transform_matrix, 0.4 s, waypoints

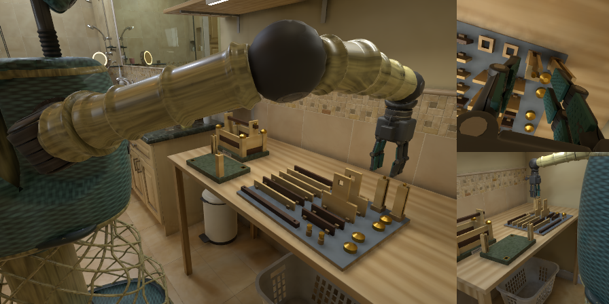R 932 -336 163, 0 0 -100, 27 -96 0, 44. Base. Camera 283 -859 491, 27 89 -36, 95 -30 -3
matrix: 0.963 0.269 0.001 0.932 0.269 -0.963 0.001 -0.336 0.002 0.000 -1.000 0.163; gripper: 0.044
base: 0.000 0.000 0.000

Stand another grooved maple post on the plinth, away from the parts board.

matrix: 0.963 0.269 0.001 0.932 0.269 -0.963 0.001 -0.337 0.001 0.000 -1.000 0.111
